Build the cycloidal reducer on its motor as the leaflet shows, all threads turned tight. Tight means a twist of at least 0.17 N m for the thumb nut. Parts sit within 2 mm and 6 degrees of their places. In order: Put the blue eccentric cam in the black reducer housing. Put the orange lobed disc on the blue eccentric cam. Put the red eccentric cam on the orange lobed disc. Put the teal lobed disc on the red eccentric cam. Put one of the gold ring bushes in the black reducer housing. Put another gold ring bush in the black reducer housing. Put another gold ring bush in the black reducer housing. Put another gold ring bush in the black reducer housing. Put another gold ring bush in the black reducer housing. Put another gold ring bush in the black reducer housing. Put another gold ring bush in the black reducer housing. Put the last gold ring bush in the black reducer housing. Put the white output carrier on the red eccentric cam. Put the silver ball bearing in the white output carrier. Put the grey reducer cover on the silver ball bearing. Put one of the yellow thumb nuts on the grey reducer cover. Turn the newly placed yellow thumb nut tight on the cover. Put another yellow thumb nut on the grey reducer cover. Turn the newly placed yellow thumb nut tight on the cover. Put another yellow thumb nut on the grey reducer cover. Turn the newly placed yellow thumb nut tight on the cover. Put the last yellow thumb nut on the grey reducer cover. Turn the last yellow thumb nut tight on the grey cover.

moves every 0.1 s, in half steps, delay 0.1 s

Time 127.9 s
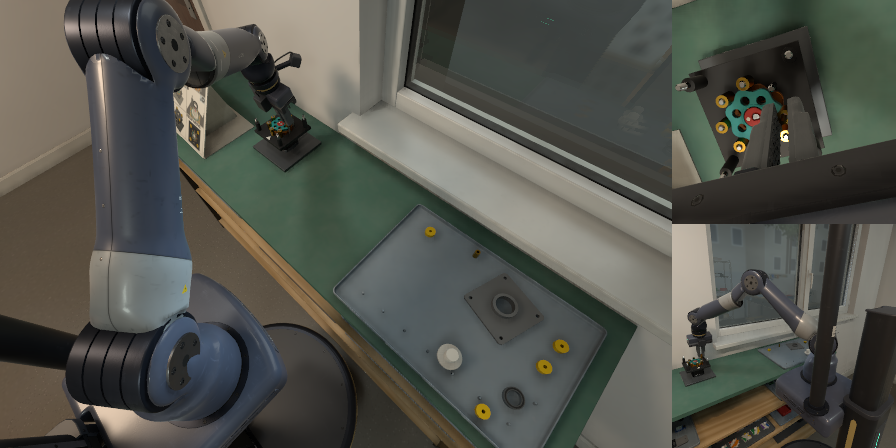C559 R454646416515598516572500430011e439545334

R499530494
hold
hold
R499510494
R500494493
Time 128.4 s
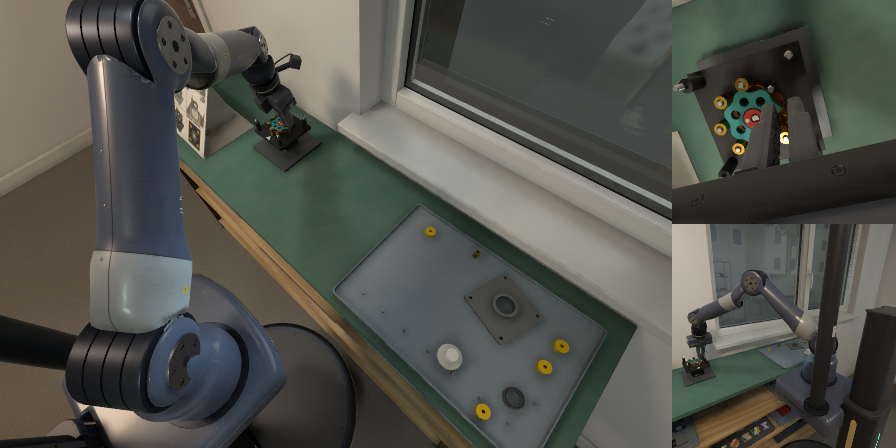C559 R454646416515598516572500430010e438546334

R506478485499500502500
R518470474
R536502452504500498500
R551544433506500495500
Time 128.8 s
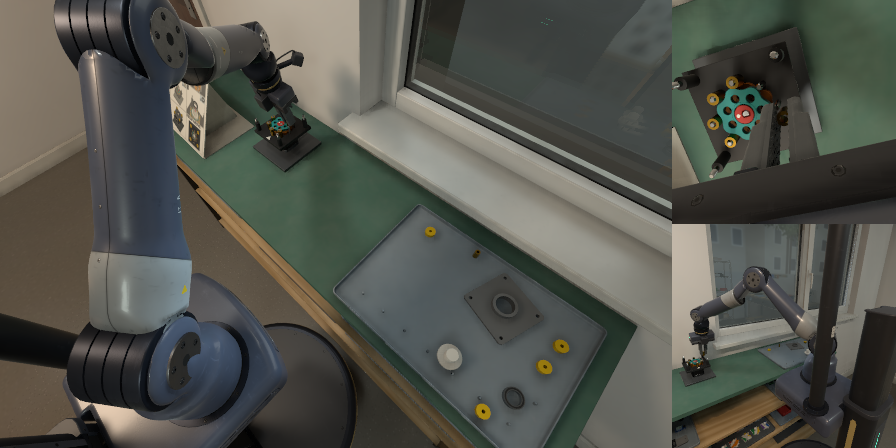C559 R457643412515598515572500430010e439542331

R557574425507500493500
R554582428507500493500
R546582440506500492500
R533570455505500493500
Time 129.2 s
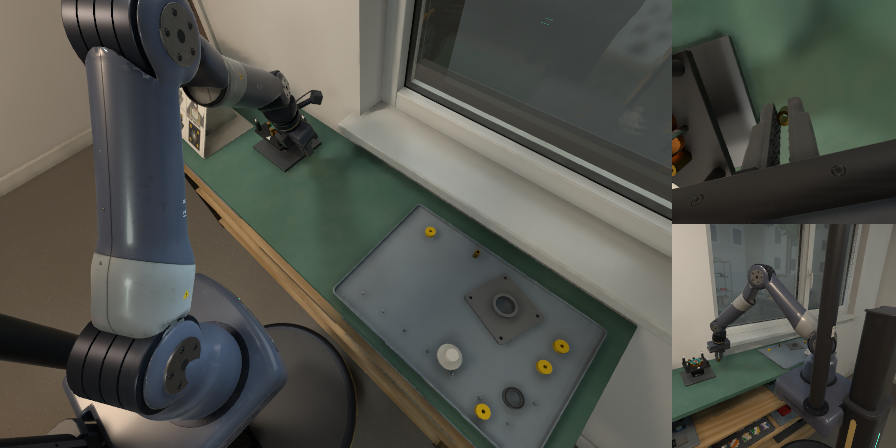C559 R469659397519596520572500430010e445540328

R518548474
R508530488
R501520496
R499514497
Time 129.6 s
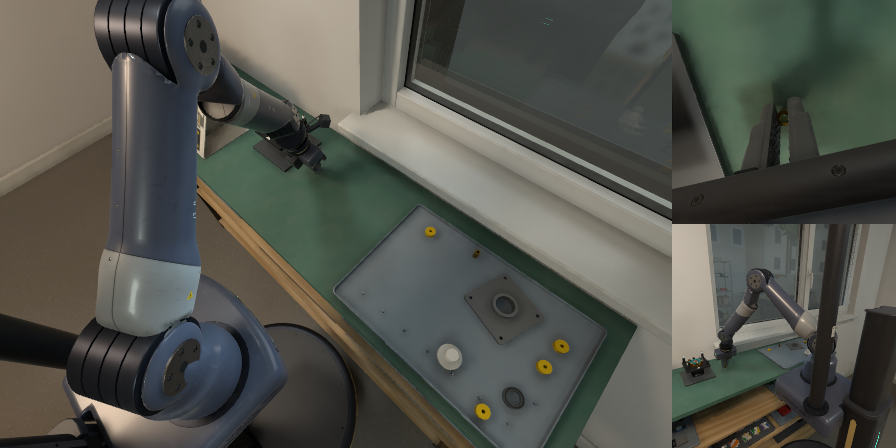C559 R472669392521595522572500430010e448544331

hold
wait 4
R502500497
R503500495
hold
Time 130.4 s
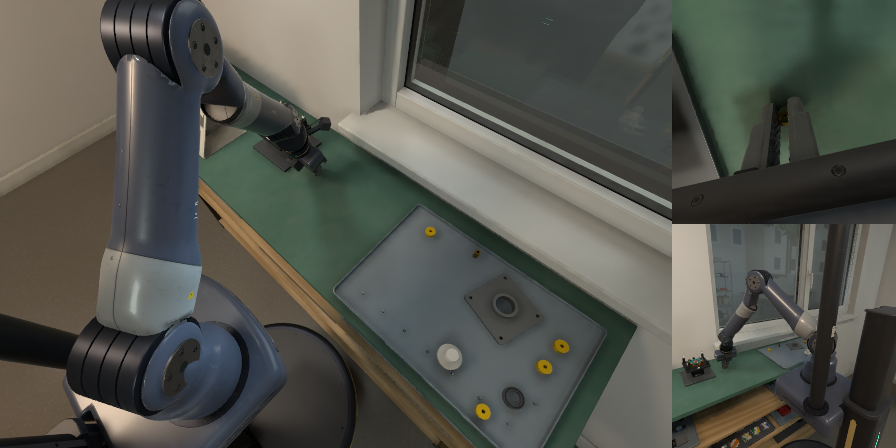C559 R472671392521595522572500430010e448545332

hold
hold
R501498498500500500514
hold
hold
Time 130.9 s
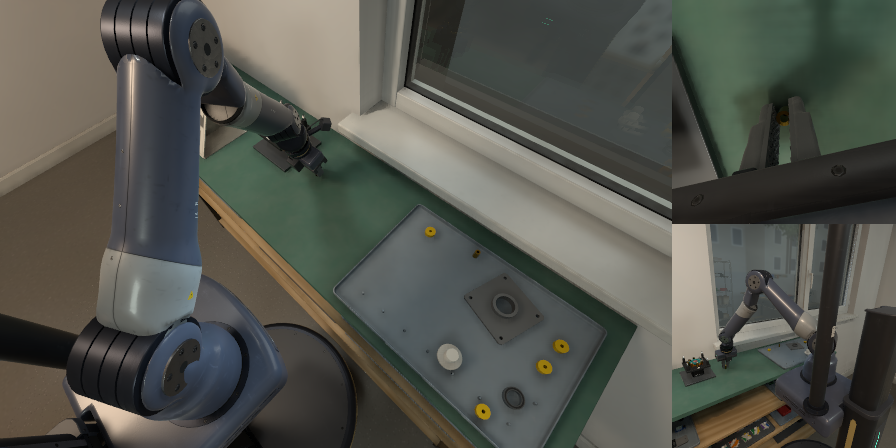C559 R473671392521595522572500430016e449545332

hold
R499498497497500505500
R498496496489500512500
R499494494481500516500
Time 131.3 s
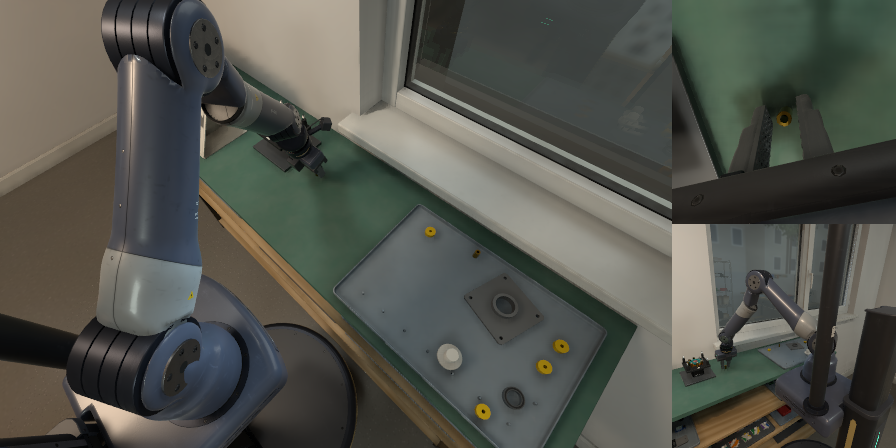C559 R473671392520596521572500430024e449545332

R499492494480500518500
R498492496481500521500
R498490496481500521500
R498492496485500514500
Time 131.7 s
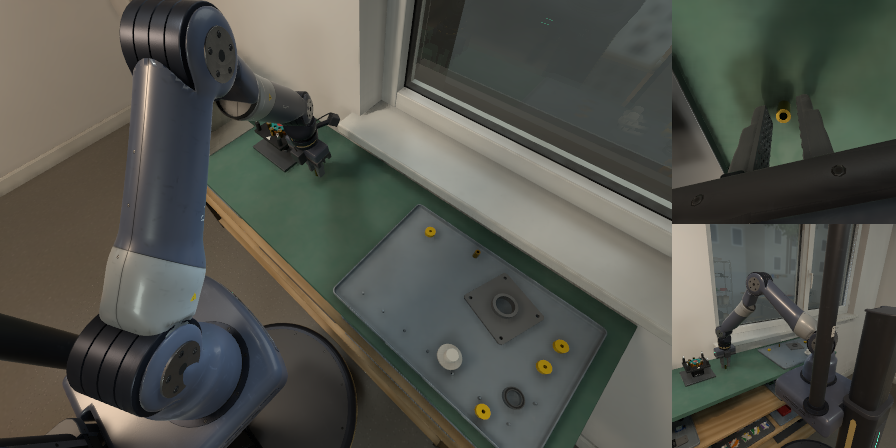C559 R472670391507600507572500430024e452548333

R498496496493500507500
R499498497
hold
hold
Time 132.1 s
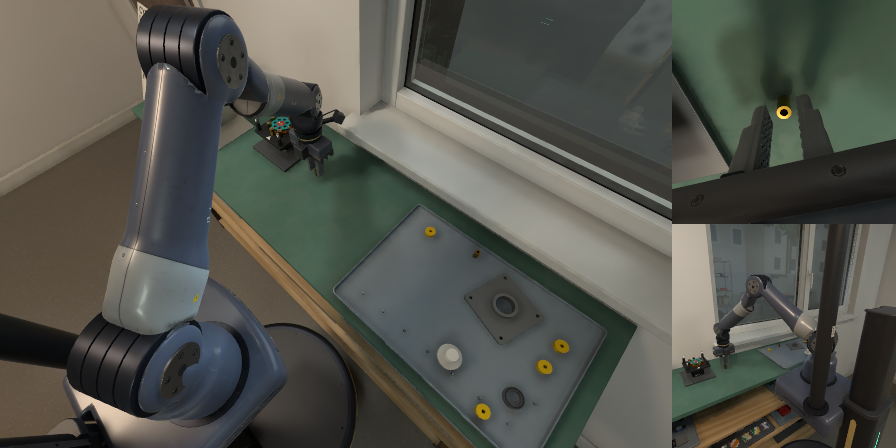C559 R472669391500600500572500430024e454550334

hold
R501498498500500500476
hold
hold
hold
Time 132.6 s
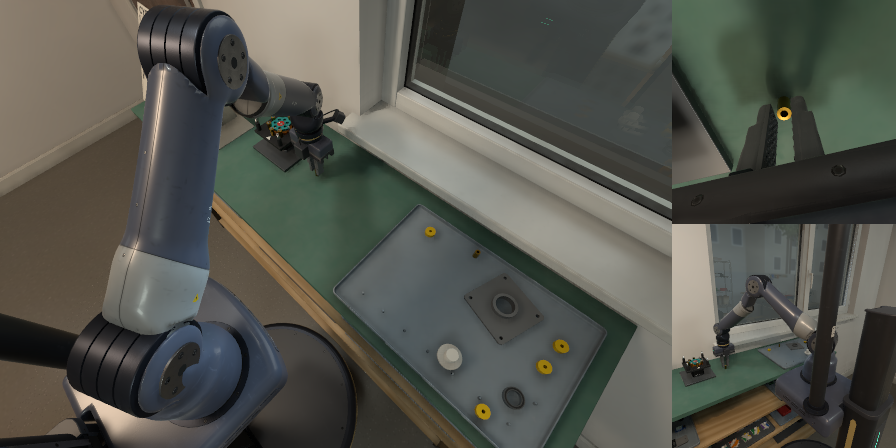C559 R472669391500600499572500430011e454550334

hold
hold
R499480497
R497458501
R486430517
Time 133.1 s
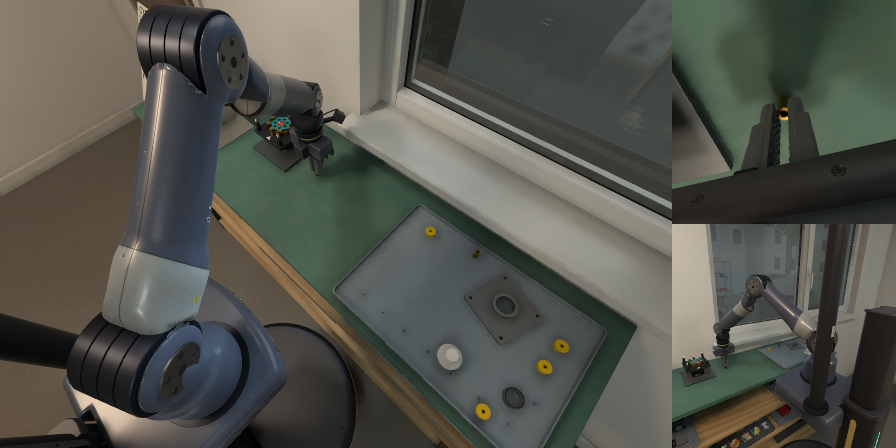C559 R472668391500600499572500430010e454549333

R473412532
R460408548
R453416558
R450424562
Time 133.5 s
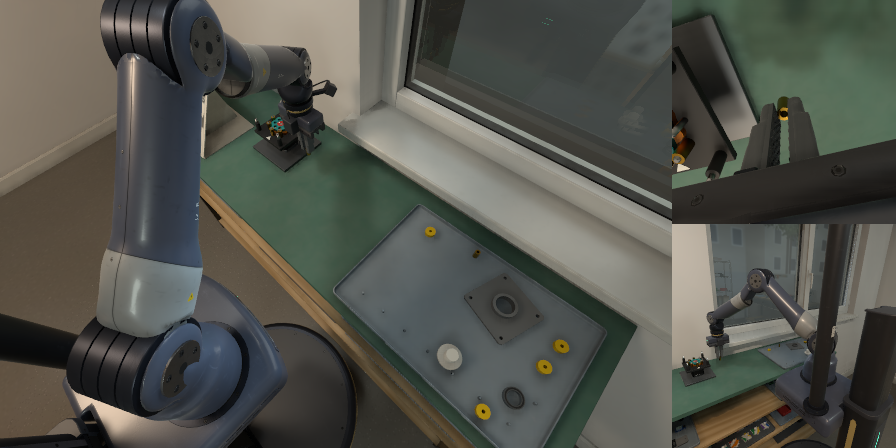C559 R467650398500600500572500431010e449543330

R452434559
R459454549
R468476539
R482498519
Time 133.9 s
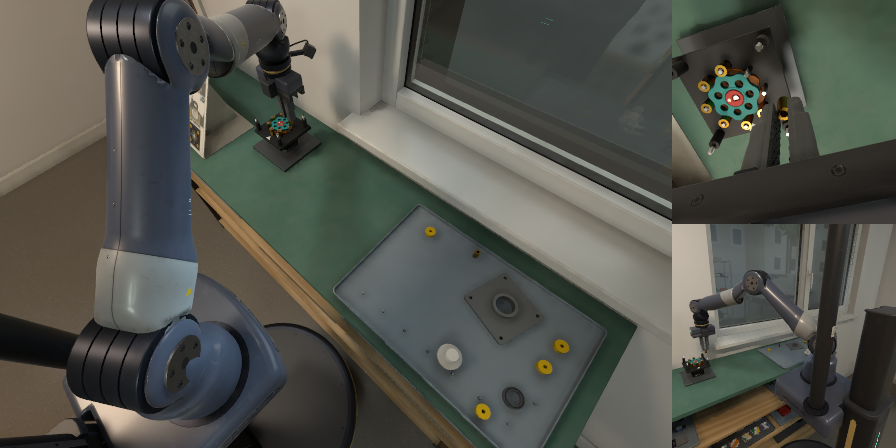C559 R456637412500600499572499431010e443546334

R494510505
R500514500
R501512498
hold
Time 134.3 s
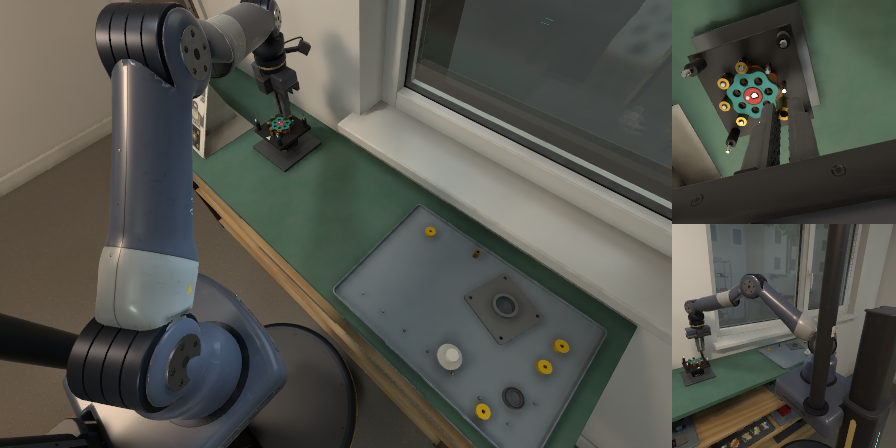C559 R454638415500600499572500431010e442549336

hold
hold
R499510497
R499520497
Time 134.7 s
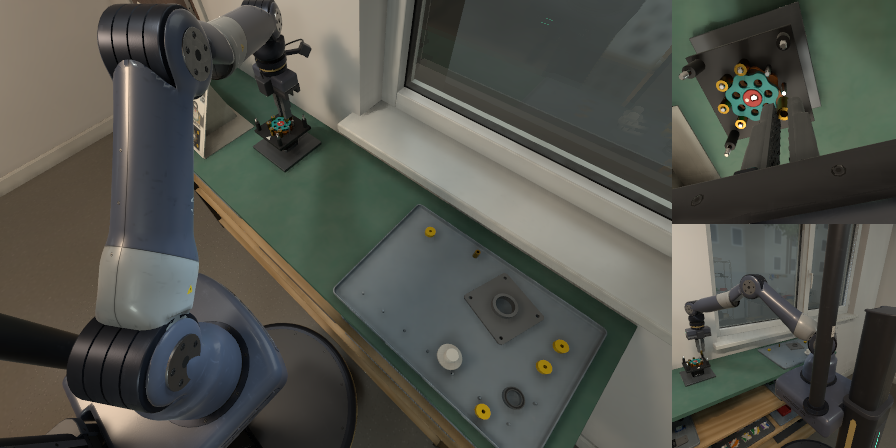C559 R454639415500600500572500431010e443549336

R499524497
R499520497
R501520498
R501518498
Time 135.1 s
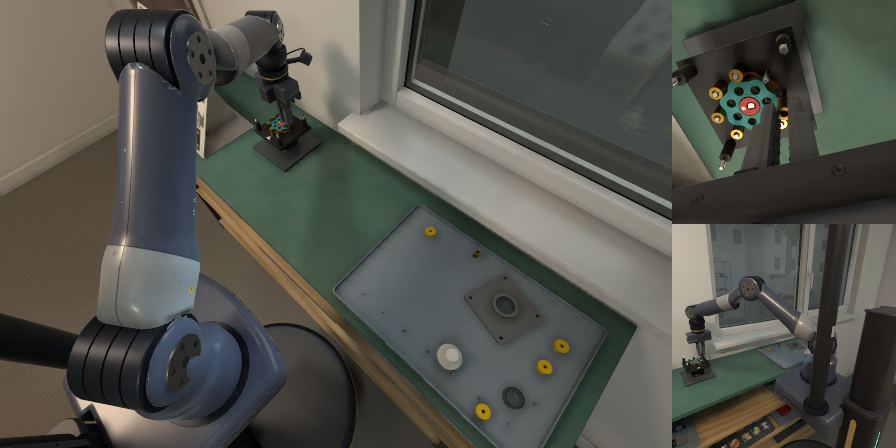C559 R454645415500600499572500431010e443551337

R499520497
R499520497503500499500
R499516497
R499510497
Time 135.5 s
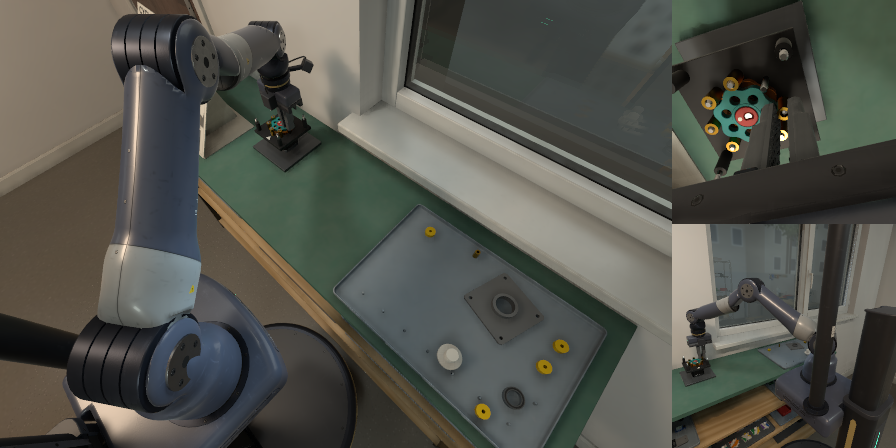C559 R454649415500600500572500431010e443553338

hold
R501500498
R501498498500500500500
hold
R499498497500500500510
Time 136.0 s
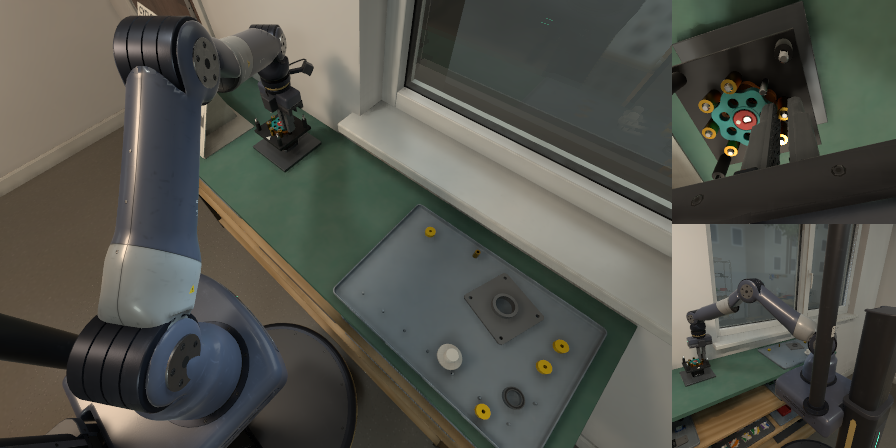C559 R454650415500600500572500431010e443554339

R499498497500500500506
hold
hold
R499496497
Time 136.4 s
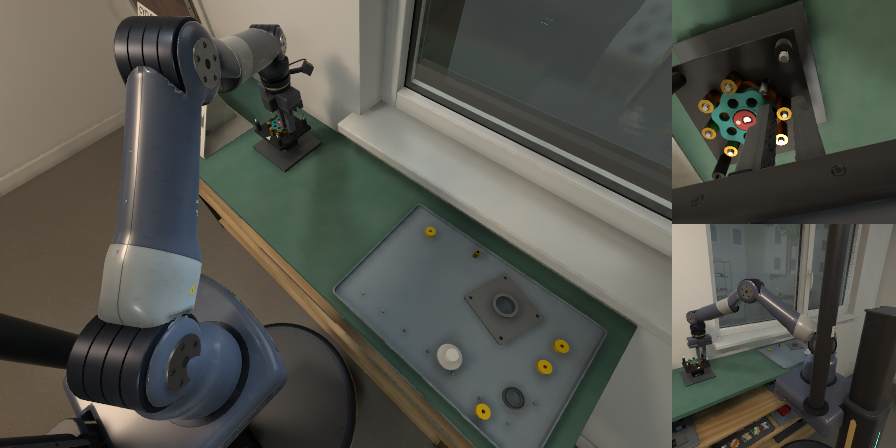C559 R454650415500600500572500431016e443554339

R502480497
R508464491500500500504
R532456471
R558462448501500498500
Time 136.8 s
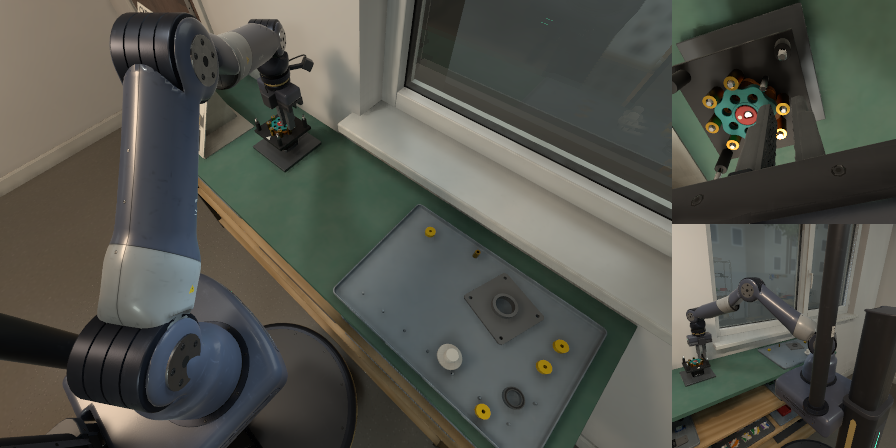C559 R455647414500600500572500431017e443552338

R582478430504500498500
R593496421505500496500
R598506417503500495500
R598510417503500495500
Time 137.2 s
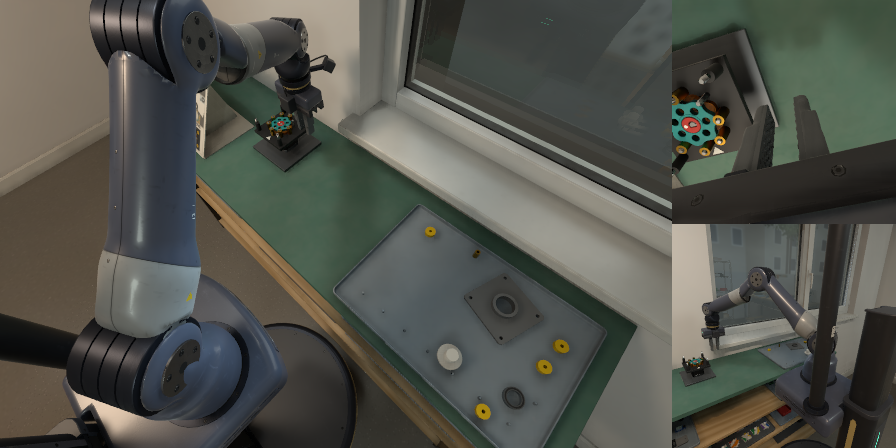C559 R471642401502600503572501431020e450541328

R596510418503500495500
R596510418503500495500
R597510419503500495500
R598512417
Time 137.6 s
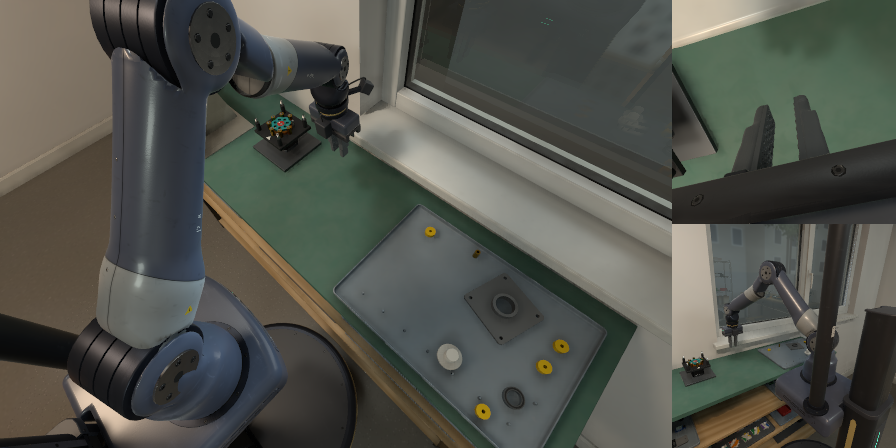C559 R492645383505600505572500431020e460535319

R598512417502500497500
R597510419505500496500
R597510416505500493500
R596510418503500495500
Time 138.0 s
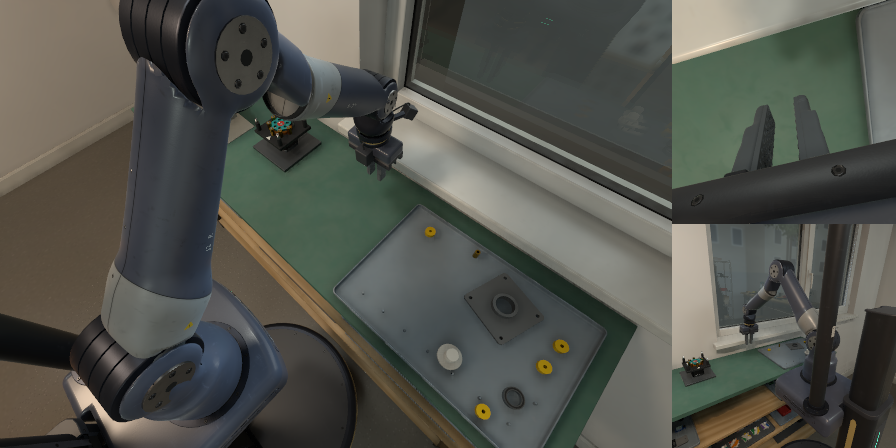C559 R514647366507599508572501431020e470533310

R597510419503500495500
R599512420503502495500
R594512419503502495500
R596512418503500495500
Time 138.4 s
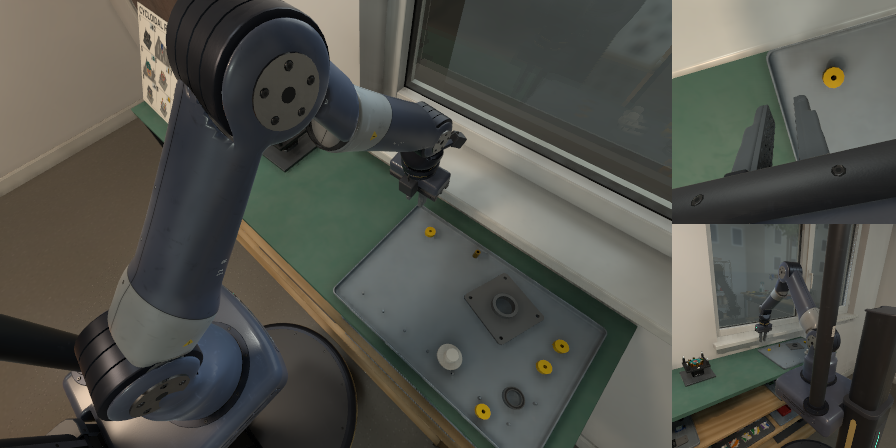C559 R536650348511599511572500431020e481535301

R599512420503500495500
R595516422503500495500
R583524433
R567530449502500497500
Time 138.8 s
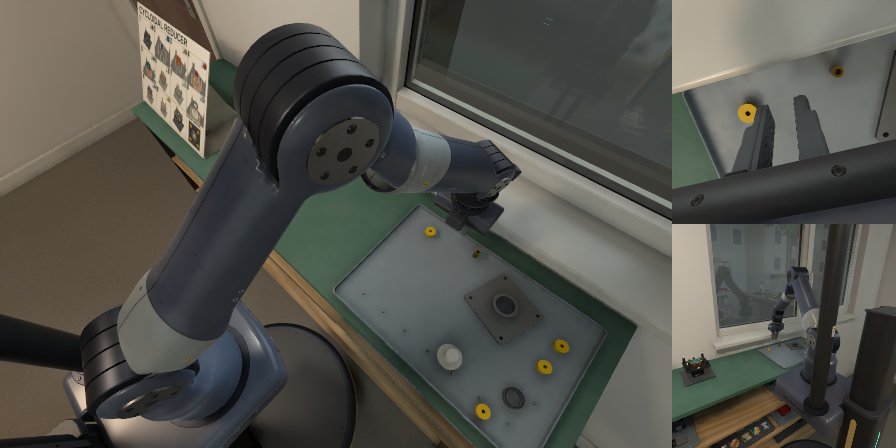C559 R557653331513598514572500431020e492540293

R541530472
R518524488
R504512498
hold
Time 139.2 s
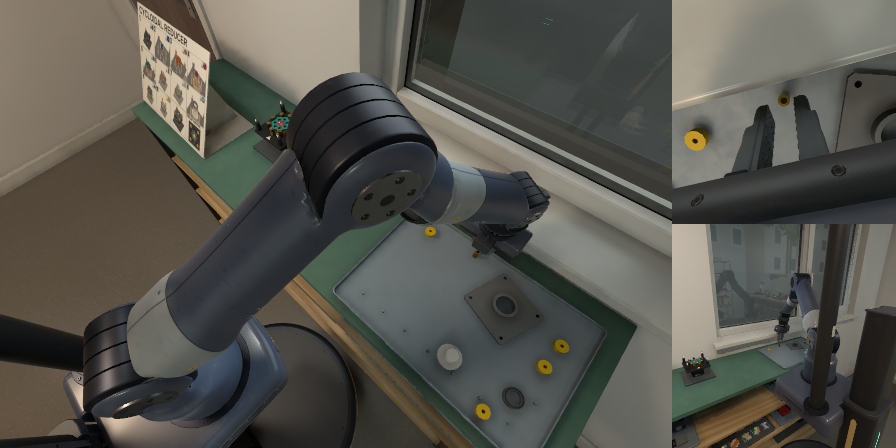C559 R567660324514598515572500431020e499547290

hold
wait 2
R497498501
hold
R497498501
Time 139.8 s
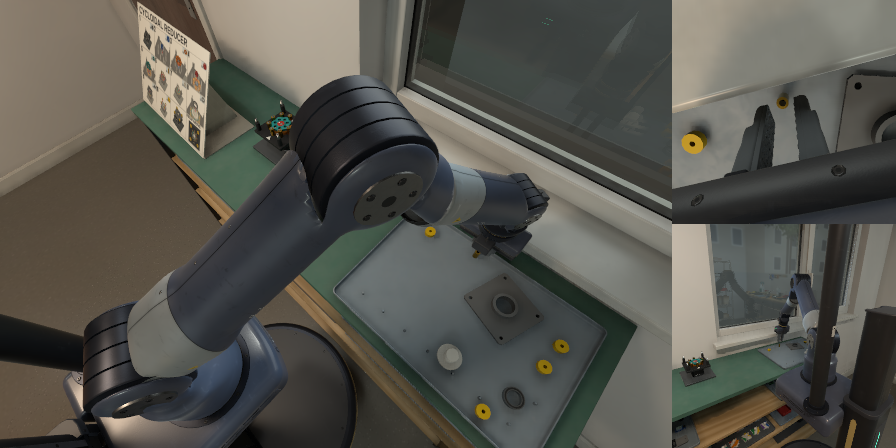C559 R567660324515598515572500431020e500547290

hold
hold
hold
R499516502
R501534503
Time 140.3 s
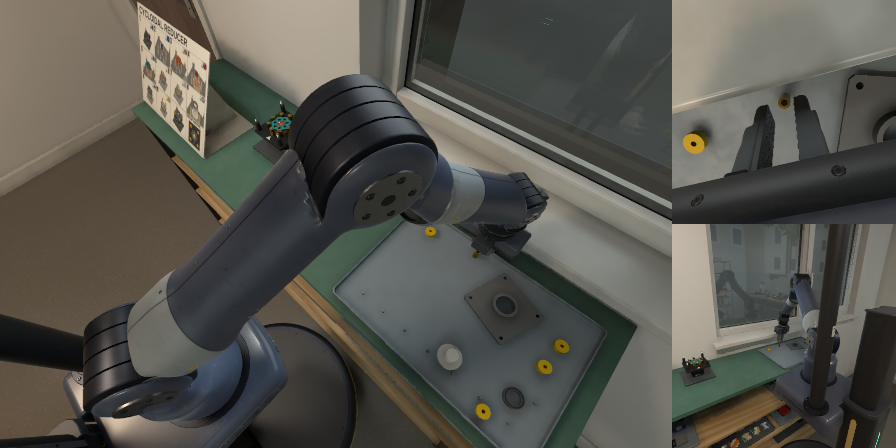C559 R567661324515598515572500431020e499547290

R501536503
R501524503
hold
R498502499
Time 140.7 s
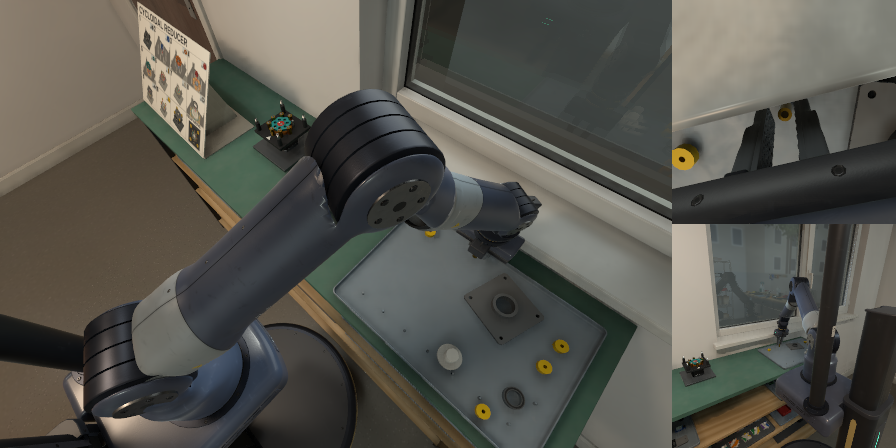C559 R567667325515598515572500431020e502551291

R498498499500500500480
hold
hold
hold
